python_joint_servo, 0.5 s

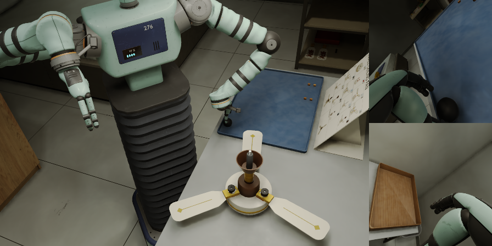R joints 98 78 -65 107 117 -100 84, 471 -239 1410, 0 0 -100, 100 0 0, 81, tips 13 -10 103, 18 89 104, 3 90 105. L joints 34 59 -103 116 84 -95 -109, 90 323 862, 0 0 -100, 79 -61 0, 58, tips 13 -4 105, 18 -74 106, 3 -74 105. Torso joints 446. Base. Camera 1168 -222 1938, -71 22 -67, 38 92 -10
right.servo_j([1.715, 1.361, -1.129, 1.872, 2.040, -1.752, 1.469])
right.gripper.move(0.081)
right.move_thumb(0.013, -0.010, 0.103)
right.move_index(0.018, 0.089, 0.104)
right.move_middle(0.003, 0.090, 0.105)
left.servo_j([0.595, 1.028, -1.797, 2.031, 1.466, -1.657, -1.905])
left.gripper.move(0.058)
left.move_thumb(0.013, -0.004, 0.105)
left.move_index(0.018, -0.074, 0.106)
left.move_middle(0.003, -0.074, 0.105)
torso.move(0.446)
base.move(0.000, 0.000, 0.000)

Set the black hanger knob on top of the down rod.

left.servo_j([0.555, 0.969, -1.792, 1.921, 1.430, -1.610, -1.956])
left.gripper.move(0.055)
left.move_thumb(0.013, -0.007, 0.105)
left.move_index(0.018, -0.072, 0.106)
left.move_middle(0.003, -0.071, 0.105)
